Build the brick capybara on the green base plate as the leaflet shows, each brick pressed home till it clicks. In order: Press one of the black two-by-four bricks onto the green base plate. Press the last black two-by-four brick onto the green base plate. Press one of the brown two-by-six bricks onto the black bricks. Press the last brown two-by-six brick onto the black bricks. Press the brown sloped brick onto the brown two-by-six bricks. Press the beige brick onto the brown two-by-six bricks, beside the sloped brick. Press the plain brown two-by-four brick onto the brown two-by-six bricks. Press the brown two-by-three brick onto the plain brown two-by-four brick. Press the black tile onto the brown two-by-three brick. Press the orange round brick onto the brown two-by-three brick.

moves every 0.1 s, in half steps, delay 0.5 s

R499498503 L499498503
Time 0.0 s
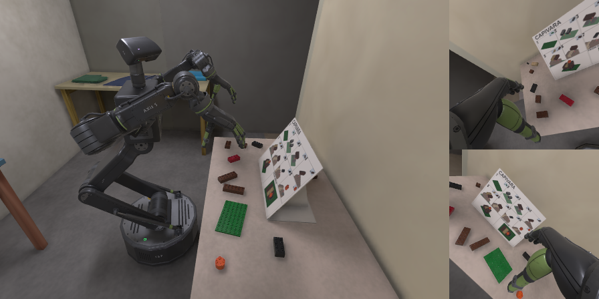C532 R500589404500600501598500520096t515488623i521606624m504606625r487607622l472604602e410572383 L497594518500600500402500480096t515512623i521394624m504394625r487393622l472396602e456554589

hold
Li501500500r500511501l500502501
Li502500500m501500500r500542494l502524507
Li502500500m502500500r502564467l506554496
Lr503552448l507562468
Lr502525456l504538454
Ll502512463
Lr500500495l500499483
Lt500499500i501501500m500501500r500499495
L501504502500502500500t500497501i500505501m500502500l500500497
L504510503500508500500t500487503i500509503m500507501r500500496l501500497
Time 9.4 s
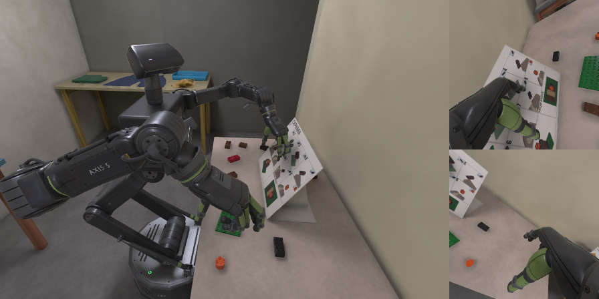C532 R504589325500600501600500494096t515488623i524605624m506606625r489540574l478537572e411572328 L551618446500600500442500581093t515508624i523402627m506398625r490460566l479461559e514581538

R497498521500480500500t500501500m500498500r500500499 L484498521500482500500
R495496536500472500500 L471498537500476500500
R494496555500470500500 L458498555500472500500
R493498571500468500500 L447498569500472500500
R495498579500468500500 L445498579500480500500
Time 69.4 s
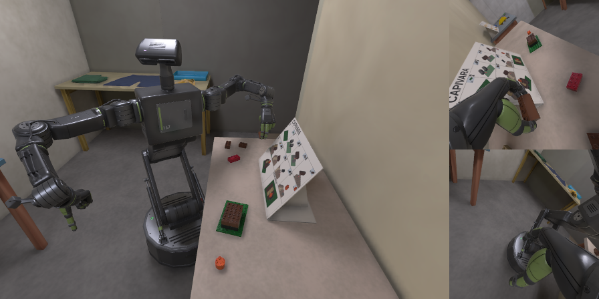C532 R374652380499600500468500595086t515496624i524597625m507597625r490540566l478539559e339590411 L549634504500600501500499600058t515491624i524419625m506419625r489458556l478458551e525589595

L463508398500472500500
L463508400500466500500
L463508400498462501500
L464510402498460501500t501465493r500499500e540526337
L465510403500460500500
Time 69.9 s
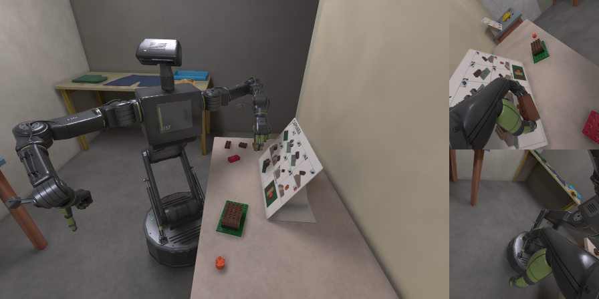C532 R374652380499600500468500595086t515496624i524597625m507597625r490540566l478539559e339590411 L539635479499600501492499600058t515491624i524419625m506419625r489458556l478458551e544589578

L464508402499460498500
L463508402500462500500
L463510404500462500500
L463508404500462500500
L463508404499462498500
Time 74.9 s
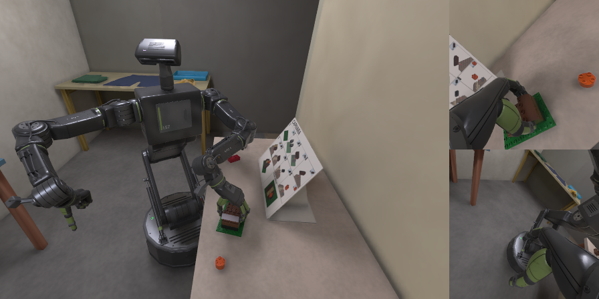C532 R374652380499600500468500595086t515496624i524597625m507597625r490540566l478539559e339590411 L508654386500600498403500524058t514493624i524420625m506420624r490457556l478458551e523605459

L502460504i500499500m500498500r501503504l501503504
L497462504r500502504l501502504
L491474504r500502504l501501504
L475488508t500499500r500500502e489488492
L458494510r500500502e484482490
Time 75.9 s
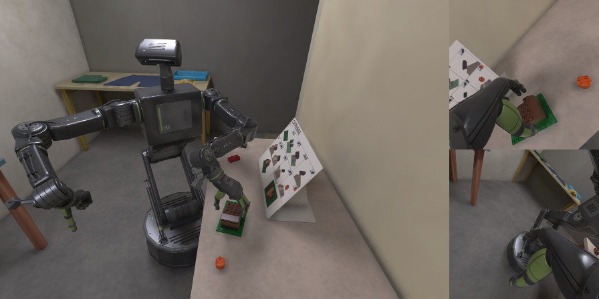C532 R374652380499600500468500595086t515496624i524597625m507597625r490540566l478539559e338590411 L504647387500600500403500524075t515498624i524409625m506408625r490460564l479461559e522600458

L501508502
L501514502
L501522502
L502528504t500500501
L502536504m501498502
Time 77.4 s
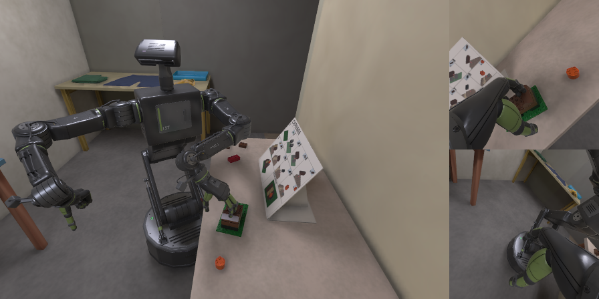C532 R374652381499600499468500595086t515496624i524597625m507597625r490540566l478539559e339591411 L497651389506600497403507524074t515498625i524409625m506411622r490460566l479461559e518599455

L504476503e505484502
Lm500502498e503488501
Lm499504496
hold
L501498502
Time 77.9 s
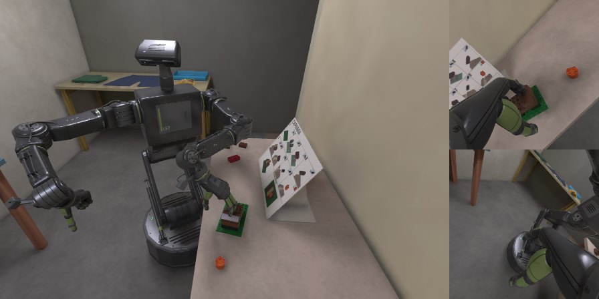C532 R374652380499600500468500595086t515496624i524597625m507597625r490540566l478539559e339591411 L497649389503600499403503524075t515498625i524409625m507408628r490460566l479461559e518598455

L501508502
L501518502
L499526503
L499530503
L499530503
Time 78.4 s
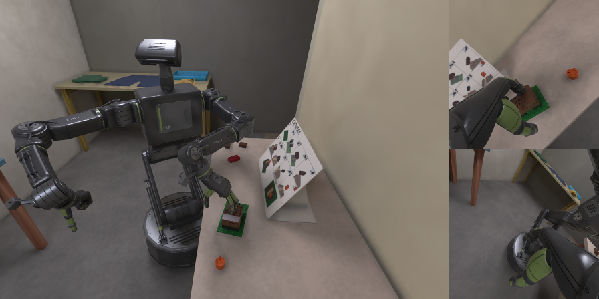C532 R374652380499600500468500595086t515496624i524597625m507597625r490540566l478539559e338590411 L497646389500600500403500524075t515498625i524409625m506408625r490460566l479461559e520595456

L501532502
L499530503
Lm502500504
hold
Lm502500505
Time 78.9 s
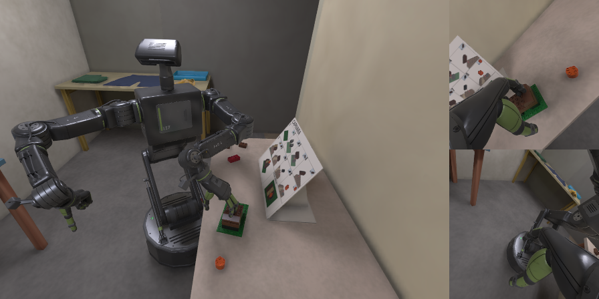C532 R374652380499600500468500595086t515496624i524597625m507597625r490540566l478539559e338590411 L497651389501600499403501524075t515498625i524409625m505409624r490460566l479461559e519598456

hold
L498532501m501499505
L498536501
L498538501
Lm501498505
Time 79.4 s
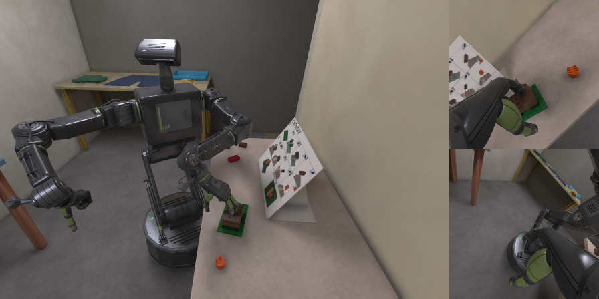C532 R374652380499600500468500595086t515496624i524597625m507597625r490540566l478539559e339590411 L497651389504600498403504523074t515498625i524409625m506409623r490460566l479461559e518598456

L499540503
hold
L499542503
Lm501497505
hold
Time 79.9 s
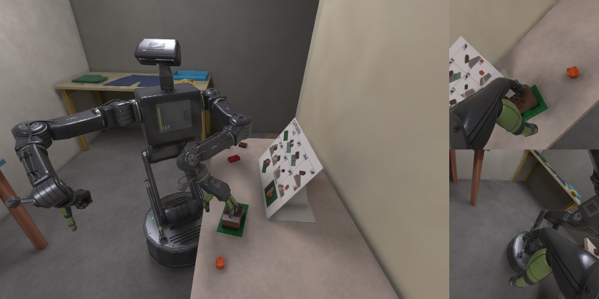C532 R374652380499600500468500595086t515496624i524597625m507597625r490540566l478539559e339590411 L497651389505600498403505523074t515498625i524409625m506409624r490460566l479461559e518599455

hold
Lm501496505
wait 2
L499524503
L499506503
L501488502m501496503
L501474502m500497501
L502476504m500498500
L500484504m499502497
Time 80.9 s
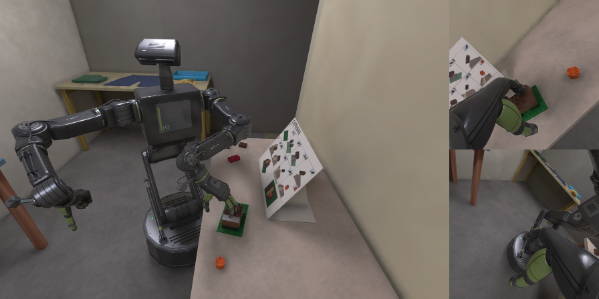C532 R374652380499600500468500595086t515496624i524597625m507597625r490540566l478539559e339590411 L497651389506600498403506523074t515498625i524409625m506409625r490460566l479461559e518599455

Lm499503497
hold
Lm500501499
L503500496
L504504491
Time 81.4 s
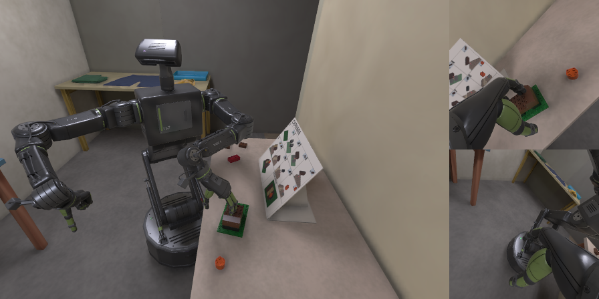C532 R375652380499600500468500595086t515496624i524597625m507597625r490540566l478539559e338590411 L497647389500600500403500524076t515498625i524409625m507405629r490460566l479461559e519596456

L502506490
L501508493
L501510497
L501512502
L502510504
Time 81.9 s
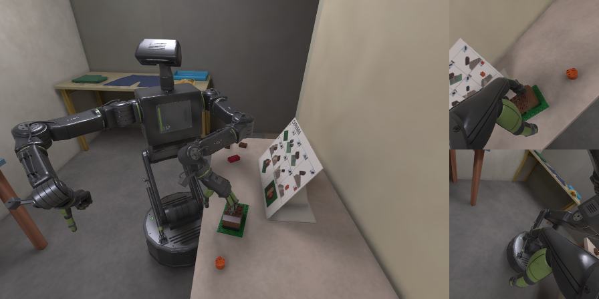C532 R374652380499600500468500595086t515496624i524597625m507597625r490540566l478539559e338590411 L497647388500600500403500524075t515498625i524409625m506408626r490460566l479461559e519596456

L502508504
hold
hold
L501508502
L501514502
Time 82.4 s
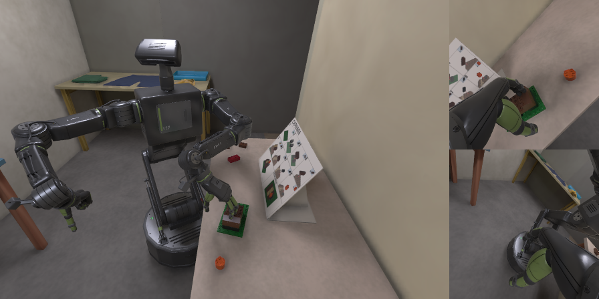C532 R374652380499600500468500595086t515496624i524597625m507597625r490540566l478539559e338590411 L497650386500600500403500524075t515498625i524409625m506408626r490460566l479461559e518598455

L499520503
L499526503
L499530503
L499532503
L500532504m501499503
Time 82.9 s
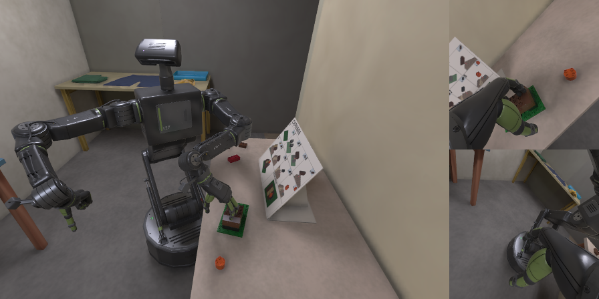C532 R374652380499600500468500595086t515496624i524597625m507597625r490540566l478539559e338590411 L498651386501600499403501524074t515498625i524409625m506409625r490460566l479461559e517599455

L500534504m501499504
Le504512503
Lm501498505
hold
Lm501498506
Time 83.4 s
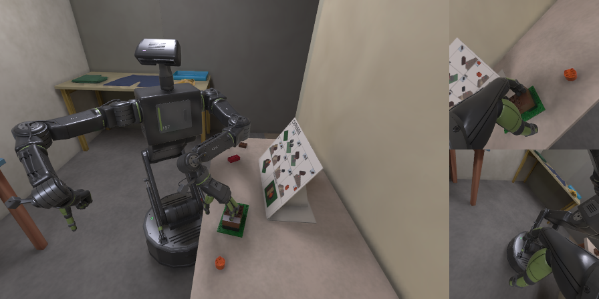C532 R374652380499600500468500595086t515496624i524597625m507597625r490540566l478539559e339590411 L498652386504600498403504524074t515498625i524409625m506409622r490460566l479461559e517599455

L499530503t500497499i500506500m500505504
L499522503m500505502
L499510503t500496499
L500502504t500497500m500502501
L498494505t500490500i500505500m500506501r500499498l500500499
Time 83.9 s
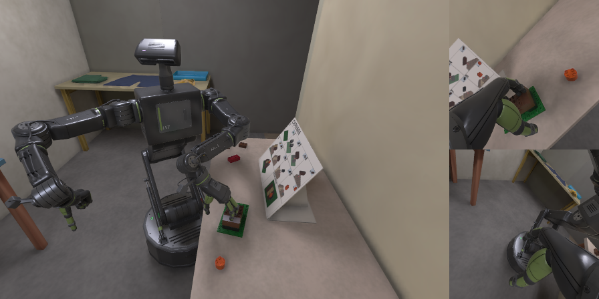C532 R374652380499600500468500595086t515496624i524597625m507597625r490540566l478539559e339590411 L498651386505600498403505524074t515498625i524409625m506409623r490460566l479461559e516599455

L497490504t501484500i499508500m500510500r500500497l501500497
L499484503r500500497
L500476504t500505500i500496500m500500501r500500502l500500502
L497468508m500496501r500500502l500500502
Re502498499 L489452523500500504500e509462504
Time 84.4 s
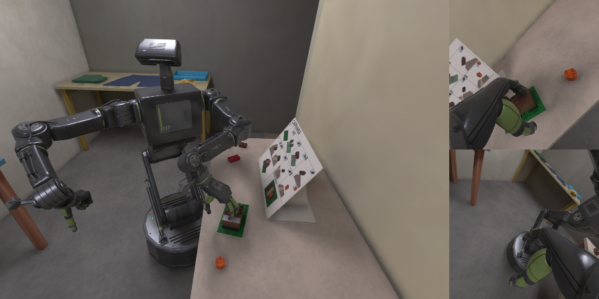C532 R375653380499600500468500595086t515496624i524597625m507597625r490540566l478539559e339590411 L498651386502600500403502524064t515492624i524415625m506411625r490460566l479461559e517598455

L477442543501500506500r500500501l500500501e515436508
L467456563501500506500e518428513
L462478572503500505500e514438515
L475494553e508458512
L488498526e496476502
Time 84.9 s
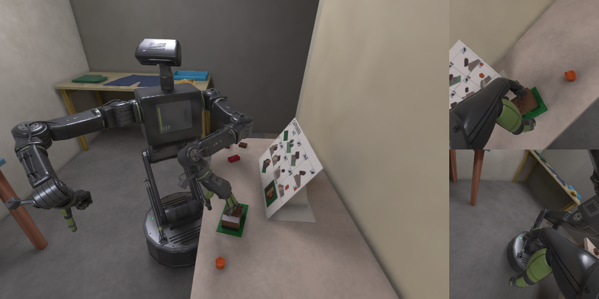C532 R374652380499600500469500595086t515496624i524597625m507597625r490540566l478539559e338590411 L497645387499600500403500524059t515489624i523416625m506416625r490460565l479461559e518596455

Le498492501
L499500503501500502500
hold
hold
B500500501
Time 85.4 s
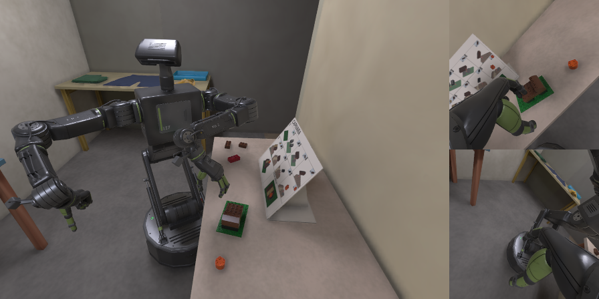C532 R374652380499600500468500595086t515496624i524597625m507597625r490540566l478539559e338590411 L489638401496600501403496524062t515491624i523415625m506415625r490460566l478461560e522581459

B502498507
B505494517
B508489530
B511485543
B514481554
B516479562
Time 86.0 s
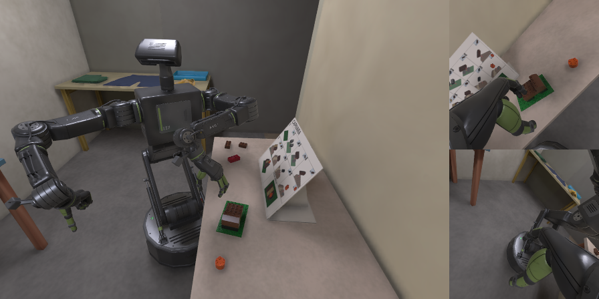C532 R374652380499600500468500595086t515496624i524597625m507597625r490540566l478539559e339590411 L489638401495600501403495524062t515491624i523415625m506415625r490460566l478461560e522580459

B518477568
B520475573
B521474576
B521475576
B520476574
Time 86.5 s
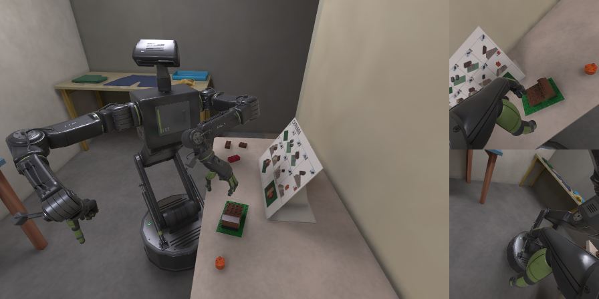C532 R391652364499600500454500589086t515496624i524597625m507597625r490540566l478539559e353590386 L501638403495600501401495509062t515491624i523415625m506415625r490460566l478461560e526580465

B519477570
B517478564
B514481555
B512484545
B509488534
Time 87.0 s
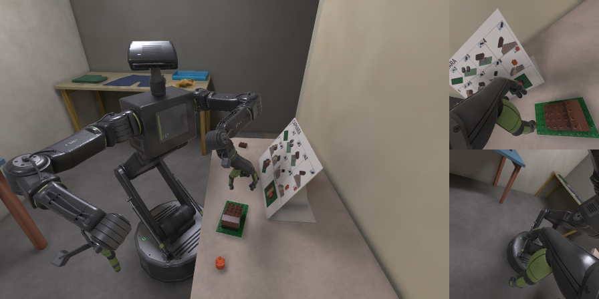C532 R424653344499600500434500575086t515496624i524597625m507597625r490540566l478539559e379590358 L520638409495600499401495484062t515491624i523415625m506415625r490460566l478461560e528580475

B506493522
B502497510
hold
hold
hold
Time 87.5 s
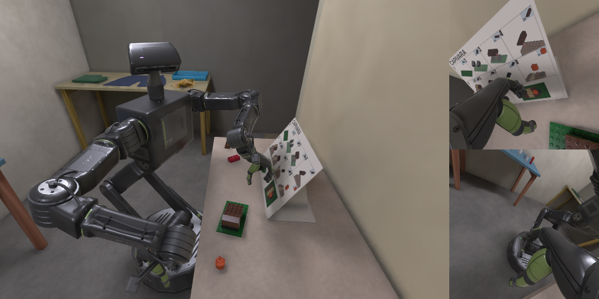C532 R456653333499600500418500558086t515496624i524597625m507597625r490540566l478539559e409590337 L536638418495600498408495462062t515491624i523415625m506415625r490460566l478461560e529580485

hold
hold
hold
hold
Rt500506500i500495500m500495500 L498490505
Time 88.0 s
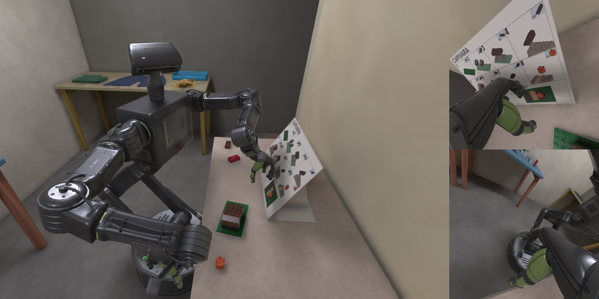C532 R462652332500600499416500554086t515496624i524597625m507597625r490540566l478539559e415590334 L538638421495600498409495458062t515491624i523415625m506415625r490460566l478461560e529580487

Rt500505500i500499500m500499500 L496478511e496472504
R508498507t500511501i500494501m500495500r500500499l501500499 L492460524501500497500e494452514
R520498513500502500500t499504500i500495500m500495500r500499500l501500500 L487448540502500495500e493440526
R545498522t499505500i500495500 L479458562502500495500e496442542
R569498535500504500500i500497499m500495500 L475472580502500495500e496444555
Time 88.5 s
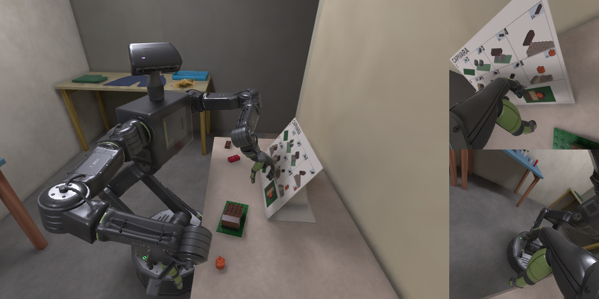C532 R462652332499600499416500554086t515496624i524597625m507597625r490540566l478539559e415590334 L538638421495600498409495458062t515491624i523415625m506415625r490460566l478461560e529580487

R587502544t500503500i500496500m500495500 L473488594e489436568
R592506546500502500500t501511500i500494500m500494500r500501499 L471496604e487442578
R595508547499504498500t500501500i500497500m500498500r500501500 L471498608e494466586
R589508545t500509499i500494500m500495499r500501499l500500499 L473498607
R574508537499502498500t500496500i500501500m500501500r500500501l500500501 L478498605
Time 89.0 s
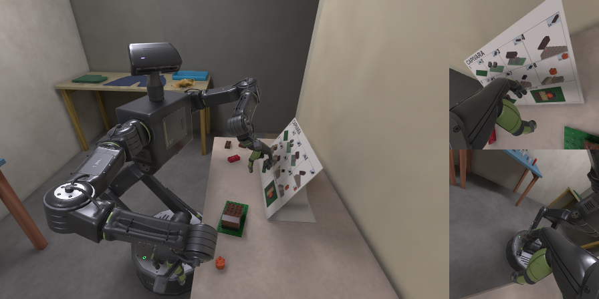C532 R467653334499600500417500555070t515505625i524590626m506590625r490540566l479539559e420590334 L536629429499600499409498458062t515491624i523415625m506415625r490460566l478461560e528568493

R552508528499502498500 L485498599
R528504515 L491498594
R510502506500502500500 L496498591
Rr500500499 L503498588e476514595
L511498584
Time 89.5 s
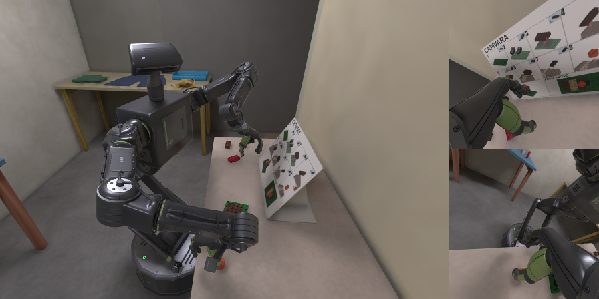C532 R492655346499600500418499558057t515512625i524584625m506584625r490540566l479539559e444590340 L529627456500600499409500458062t515491624i523415625m506415625r490460566l478461560e526556516

L519498578
L525500572
L531500567
L540498563
L549498558
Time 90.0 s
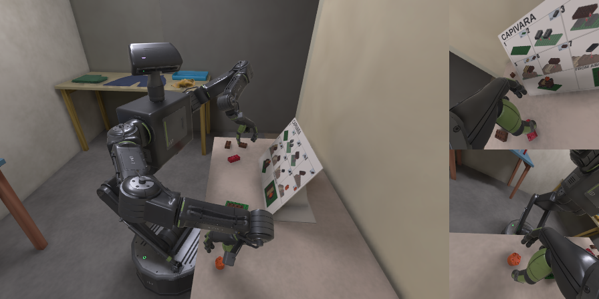C532 R500656350499600500419499559062t515509625i524585625m506585625r490540566l479539560e451592343 L527627484500600499409500458062t515491624i523415625m506415625r490460566l478461560e520561548

L555498553
L563498547
L571498543
L577498538501500497500
L581498533
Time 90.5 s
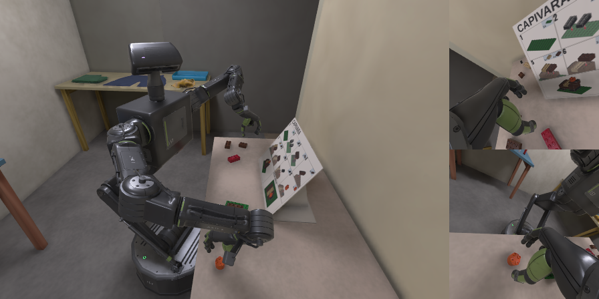C532 R500657350499600499419500559062t515509625i524585625m506585625r490540566l479539560e451592343 L535627501499600499409499458062t515491624i523415625m506415625r490460566l478461560e512570567

L589498530501502497500
L593496525501508497500
L599496520501518497500e513492487
L605496517499526498500e516490483
L606494514499530498500e521492479
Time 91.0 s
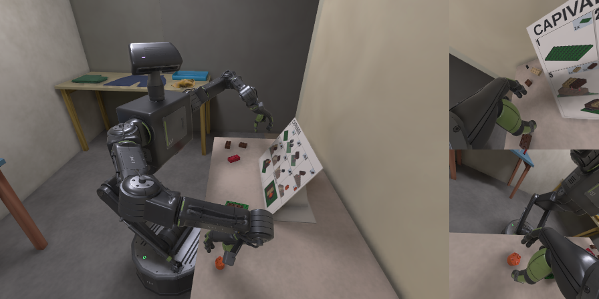C532 R500656350499600499419500559062t515509625i524585625m506585625r490540566l479539560e451592343 L553628513499600499409499458062t515491624i523415625m506415625r490460566l478461560e505579575

L603496514501530497500e528492471
L594494509500532496500
L579494505498532496500
L555494504499532498500
L536496500499532498500
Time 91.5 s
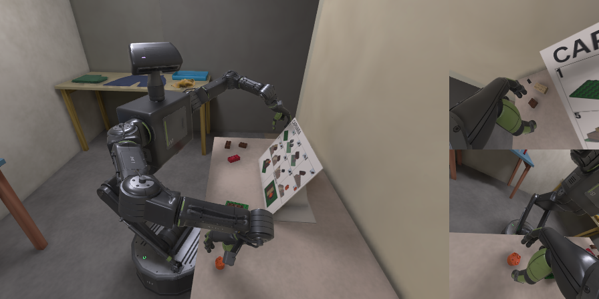C532 R500657350499600499419500559062t515509625i524585625m506585625r490540566l479539560e451592343 L583628520499600500404499472062t515491624i523415625m506415625r490460566l478461560e510578571

L517496498499532498500
L505496497501532497500
L499496498501532497500
L497500499499530498500
L497514499499530498500
